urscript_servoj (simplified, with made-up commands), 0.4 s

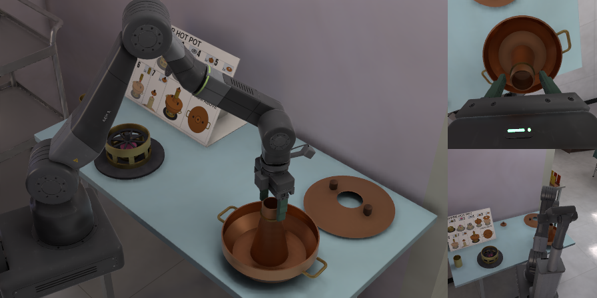R joints 20 41 83 0 56 -20, 524 -236 182, 0 0 -100, 0 -100 0, 72. Torso joints 491. Base. Camera -101 -1224 1262, 35 71 -61, 89 -45 0
servoj([0.3439, 0.7151, 1.4478, 0.0008, 0.9783, -0.3473])
rq_move(88)
set_torso([0.491])
set_base([0.000, 0.000, 0.0000])

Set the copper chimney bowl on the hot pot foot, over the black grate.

servoj([0.3450, 0.7262, 1.4508, 0.0013, 0.9642, -0.3487])
rq_move(181)
set_base([0.000, 0.000, -0.0001])
